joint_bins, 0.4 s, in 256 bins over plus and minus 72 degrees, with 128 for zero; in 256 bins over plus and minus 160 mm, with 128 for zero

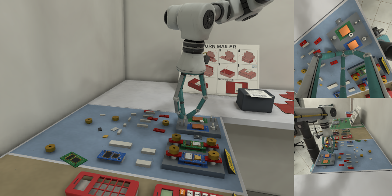R joints 41 72 -65 127 -120 84 117, 318 -293 57, 5 -10 -99, -45 88 -11, 9, tips 0 -9 199, 11 6 199, -11 6 199. Torso joints 493. Base. Camera 308 315 298, 21 -93 -30, -97 -22 2

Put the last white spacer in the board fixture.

127 129 128 128 127 126 126 0 128 128 128 128 128 128 128 128 128 128 128 128 128
